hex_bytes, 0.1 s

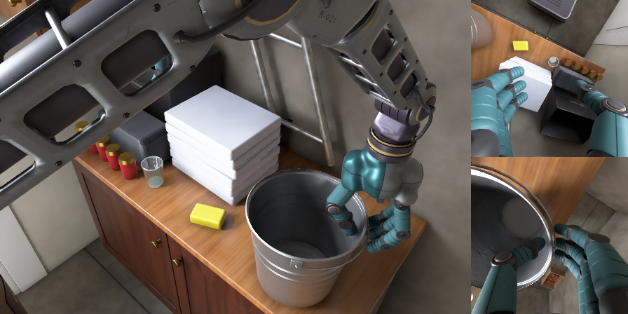R 289 700 559, 1 100 0, 97 -1 -25, 19, tips 0 -25 231, 37 23 234, 0 23 234, -37 23 234. L -255 477 912, 0 100 0, -95 0 31, 118, tips 0 75 232, 37 -72 235, 0 -72 235, -37 -72 235. Camera 934, 0 66 76, 100 0 0

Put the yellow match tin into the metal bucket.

80080E7FD800800800E228007DF7FE80081C80080082180280081F7FF84B7E7855800800800695800800800800800800800800800800800800
